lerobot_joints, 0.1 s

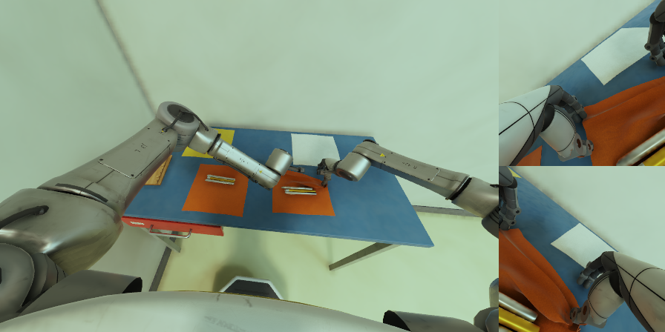R joints 45 61 -60 97 -140 52 -124, 627 -284 155, 0 0 -100, 100 0 0, 44, tips 13 19 134, 25 79 135, 6 81 135, -11 80 131. L joints 79 19 -108 94 35 -67 117, 627 -72 156, -1 0 -100, -100 -1 1, 41, tips 14 -22 134, 25 -80 136, 7 -80 136, -11 -80 132. Torso joints 848. Base. Head 6 50. Camera 133 6 794, 64 7 -77, 11 -99 0
{"right_j1.pos": 44.9, "right_j2.pos": 61.2, "right_j3.pos": -60.2, "right_j4.pos": 96.6, "right_j5.pos": -139.5, "right_j6.pos": 52.5, "right_j7.pos": -123.6, "right_grip.pos": 43, "right_thumb_x.pos": 13.5, "right_thumb_y.pos": 19.4, "right_thumb_z.pos": 134.1, "right_index_x.pos": 25.0, "right_index_y.pos": 79.3, "right_index_z.pos": 135.5, "right_middle_x.pos": 6.4, "right_middle_y.pos": 80.8, "right_middle_z.pos": 135.3, "right_ring_x.pos": -11.4, "right_ring_y.pos": 80.0, "right_ring_z.pos": 131.5, "left_j1.pos": 79.0, "left_j2.pos": 19.3, "left_j3.pos": -107.8, "left_j4.pos": 93.6, "left_j5.pos": 35.4, "left_j6.pos": -66.6, "left_j7.pos": 116.8, "left_grip.pos": 40, "left_thumb_x.pos": 13.9, "left_thumb_y.pos": -21.9, "left_thumb_z.pos": 134.1, "left_index_x.pos": 24.8, "left_index_y.pos": -79.6, "left_index_z.pos": 135.6, "left_middle_x.pos": 6.8, "left_middle_y.pos": -79.6, "left_middle_z.pos": 135.8, "left_ring_x.pos": -11.4, "left_ring_y.pos": -80.3, "left_ring_z.pos": 131.6, "t1.pos": 848.3, "forward.pos": 0.0, "left.pos": 0.0, "turn_left.pos": 0.0, "pan.pos": 6.0, "tilt.pos": 50.1}

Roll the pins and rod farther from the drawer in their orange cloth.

{"right_j1.pos": 44.9, "right_j2.pos": 61.2, "right_j3.pos": -60.2, "right_j4.pos": 96.6, "right_j5.pos": -139.5, "right_j6.pos": 52.5, "right_j7.pos": -123.6, "right_grip.pos": 41, "right_thumb_x.pos": 13.3, "right_thumb_y.pos": 21.3, "right_thumb_z.pos": 134.2, "right_index_x.pos": 25.5, "right_index_y.pos": 78.9, "right_index_z.pos": 135.9, "right_middle_x.pos": 6.4, "right_middle_y.pos": 80.4, "right_middle_z.pos": 135.4, "right_ring_x.pos": -11.3, "right_ring_y.pos": 79.9, "right_ring_z.pos": 131.8, "left_j1.pos": 79.0, "left_j2.pos": 19.3, "left_j3.pos": -107.8, "left_j4.pos": 93.6, "left_j5.pos": 35.4, "left_j6.pos": -66.6, "left_j7.pos": 116.8, "left_grip.pos": 40, "left_thumb_x.pos": 14.2, "left_thumb_y.pos": -22.1, "left_thumb_z.pos": 134.2, "left_index_x.pos": 24.7, "left_index_y.pos": -79.6, "left_index_z.pos": 135.5, "left_middle_x.pos": 6.8, "left_middle_y.pos": -79.7, "left_middle_z.pos": 135.8, "left_ring_x.pos": -11.4, "left_ring_y.pos": -80.0, "left_ring_z.pos": 131.3, "t1.pos": 848.3, "forward.pos": -0.1, "left.pos": 0.0, "turn_left.pos": 0.0, "pan.pos": 6.1, "tilt.pos": 50.1}
